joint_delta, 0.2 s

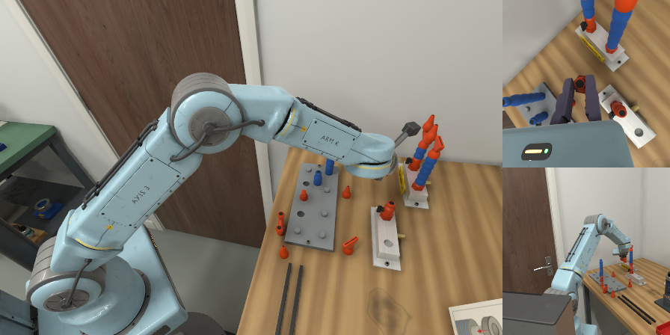R joints 14 48 -10 79 -97 -29 -80, 778 -188 148, 74 7 -67, 11 -99 1, 18. Torso joints 585. Camera 263 -406 633, 35 64 -69, 81 -57 -12

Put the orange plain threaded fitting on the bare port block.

R602493548496484310431482
